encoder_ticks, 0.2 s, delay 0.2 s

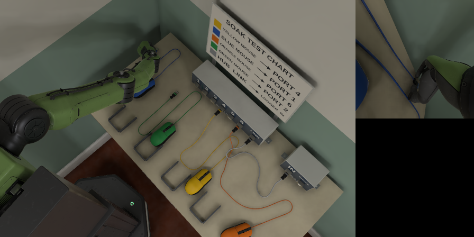R joints -19 51 30 17 24, 178 -750 0, -6 -59 -81, 99 -10 0, 13, tips 17 27 106, 17 67 108, 7 43 74, -10 40 66. Torso joints 826. Base. Camera -423 -172 1376, 22 -27 -94, -79 -61 -1
1828,2631,2391,2242,2320,13,17,27,106,17,67,108,7,43,74,-10,40,66,826,0,0,2048

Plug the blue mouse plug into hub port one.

1834,2629,2383,2247,2315,6,18,32,106,18,62,108,7,44,73,-10,41,65,826,0,0,2048
